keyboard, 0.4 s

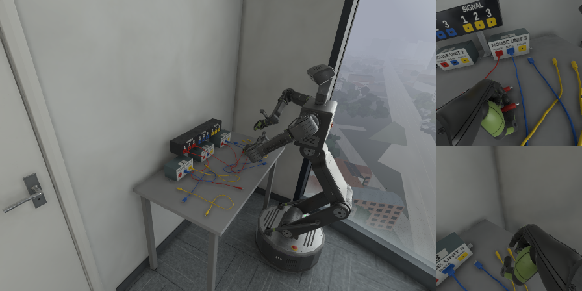R 325 713 1696, -63 77 11, 18 0 98, 11, tips 17 29 106, 18 65 108, 7 44 74, -10 40 66, -22 39 60. L 288 858 1541, 11 91 39, 96 0 -28, 11, tips 17 -29 107, 18 -65 108, 6 -44 74, -10 -40 66, -22 -39 59. Base. Camera 1609, 2 46 89, 100 -5 0

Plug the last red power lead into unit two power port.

R> x1 L> a1 f6 x1
